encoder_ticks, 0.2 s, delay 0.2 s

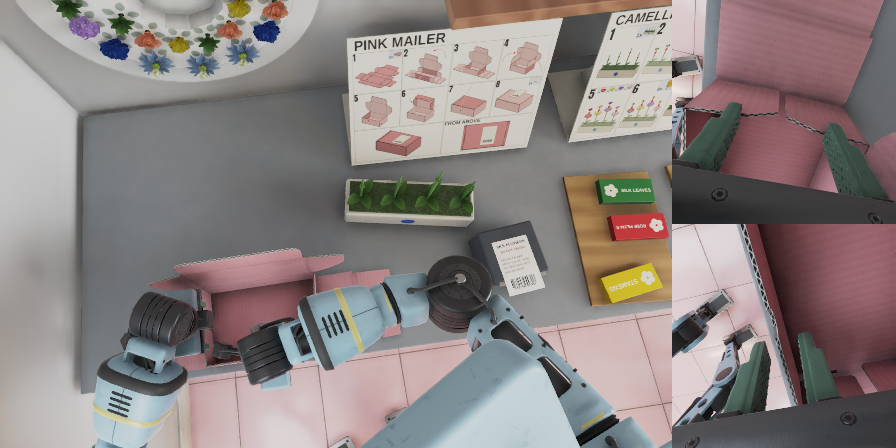R joints 94 -2 -89 85 70 -90 15, 415 93 77, 1 0 -100, 95 -31 1, 26. L joints 73 31 -50 91 56 -104 -63, 531 210 87, 0 -1 -100, 96 -29 1, 70. Torso joints 435. Base. Camera 369 -1 1015, 24 -12 -96, -43 -90 0
3113,2026,1032,3010,2842,1029,2214,26,2881,2398,1484,3086,2684,863,1329,70,435,0,0,2048

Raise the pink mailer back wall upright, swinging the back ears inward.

3136,2146,1079,3173,2876,974,2410,26,2870,2400,1478,3081,2678,875,1325,71,435,0,0,2048
